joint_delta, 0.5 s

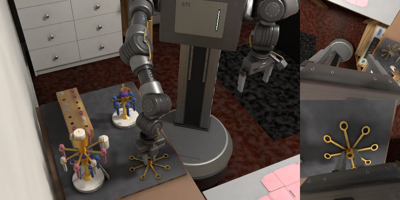R joints 88 -6 -129 42 -60 27 104, 650 -91 34, 0 0 -100, -67 74 0, 23. L joints 140 34 -125 128 -62 29 -139, 420 249 312, 0 0 -100, 67 -74 0, 110. Torso joints 686. Base. Camera 1465 125 1116, -72 -19 -67, -25 97 0

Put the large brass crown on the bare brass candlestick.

R563537544597463480496490 L501500501502500500502500 B500500500
